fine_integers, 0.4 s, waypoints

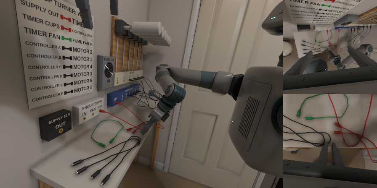R 491 -64 52, 46 -6 -88, -13 -99 0, 13. L 594 163 514, 18 -49 -85, 0 -87 50, 128. Base. Camera 336 510 403, 31 -92 -25, -93 -34 10
49067,-6427,5192,30090,-1906,7478,1348,59407,16327,51385,26090,657,2303,12800,0,0,0

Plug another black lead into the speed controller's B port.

52475,-6996,2946,30109,-1898,7493,1348,59340,16393,51395,26079,660,2307,12800,-8,2,0
